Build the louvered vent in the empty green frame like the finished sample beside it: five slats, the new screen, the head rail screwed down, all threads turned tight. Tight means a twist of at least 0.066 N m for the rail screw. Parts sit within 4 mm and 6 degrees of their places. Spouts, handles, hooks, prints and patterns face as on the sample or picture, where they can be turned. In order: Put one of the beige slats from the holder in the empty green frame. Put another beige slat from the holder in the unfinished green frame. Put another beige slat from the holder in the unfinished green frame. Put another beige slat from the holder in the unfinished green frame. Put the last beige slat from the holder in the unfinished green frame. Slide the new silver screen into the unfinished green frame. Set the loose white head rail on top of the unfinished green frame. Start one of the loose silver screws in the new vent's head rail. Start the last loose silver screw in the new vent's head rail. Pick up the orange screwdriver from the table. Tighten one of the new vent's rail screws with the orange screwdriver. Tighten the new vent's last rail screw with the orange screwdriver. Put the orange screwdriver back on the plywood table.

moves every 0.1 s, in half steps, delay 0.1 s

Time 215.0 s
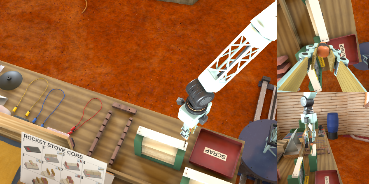C556 R559858435499600500565500576029e633687468

hold
hold
R500502500500514500500
R500504500500528500500
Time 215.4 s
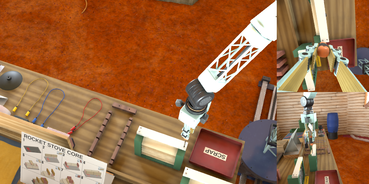C556 R559858435499600500562500579029e633687468

R500506500500536500500
R500506500500534500500
R498506500500522500500
hold
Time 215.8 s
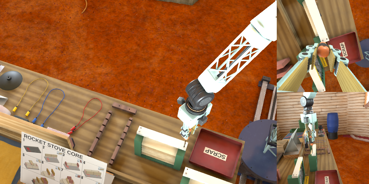C556 R559858435499600501577500564029e633688468

R500508500
hold
R500500502500504500500
R500468508500492500500
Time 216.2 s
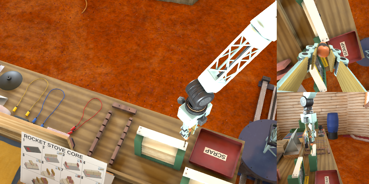C556 R559858435499600501578500563029e633688468

R501436522502478502500
R503440544515456505500
R501480563528438506500
R497508574538428504500
